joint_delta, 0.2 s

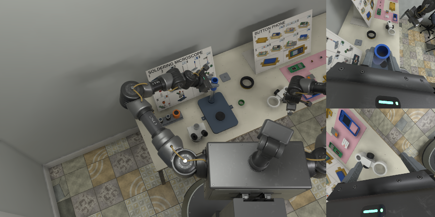R joints 91 36 -124 101 -66 -24 78, 529 -361 138, 22 -27 -94, -95 17 -28, 110. L joints 95 41 -109 108 -22 2 88, 573 88 328, 28 -73 -62, -93 -36 1, 35. Torso joints 828. Base. Camera -236 277 1704, 43 6 -90, 1 -100 -6

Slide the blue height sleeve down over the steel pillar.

R458412483399501447277500 L491456500422511519501488 B500500500
